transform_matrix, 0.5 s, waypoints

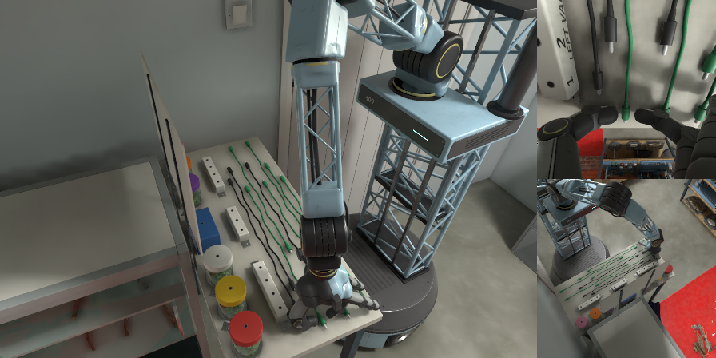R 591 354 860, -4 12 -99, -100 8 5, 24, tips 0 -25 158, 30 125 157, 0 22 160, -30 125 157. Camera 910 665 1678, -36 -65 -67, -88 47 1
matrix: -0.086 -0.996 -0.038 0.591 -0.989 0.080 0.125 0.354 -0.121 0.048 -0.991 0.860; gripper: 0.024; thumb: 0.000 -0.025 0.158; index: 0.030 0.125 0.157; middle: 0.000 0.022 0.160; ring: -0.030 0.125 0.157

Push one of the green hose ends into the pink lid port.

matrix: -0.087 -0.995 -0.039 0.592 -0.989 0.082 0.120 0.354 -0.116 0.048 -0.992 0.855
